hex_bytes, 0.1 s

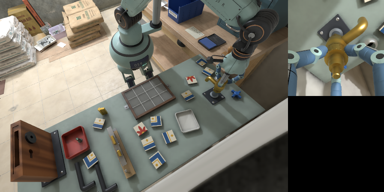R 303 515 378, -1 100 0, 65 0 76, 31, tips 0 -23 145, 21 11 145, -20 12 145. Base. Camera 642, -7 85 53, 100 9 0

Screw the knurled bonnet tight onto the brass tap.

8008008007FB801A6AE26800800800800800800800800800800800800
